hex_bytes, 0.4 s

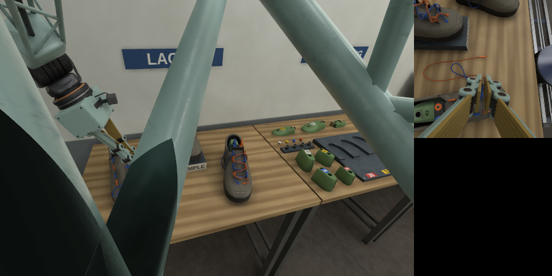R -233 420 475, 39 91 10, 17 4 -99, 5. Camera 585, 2 56 83, 100 -3 0

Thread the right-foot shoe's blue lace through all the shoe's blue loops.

69C7F28587A98468CBFFF
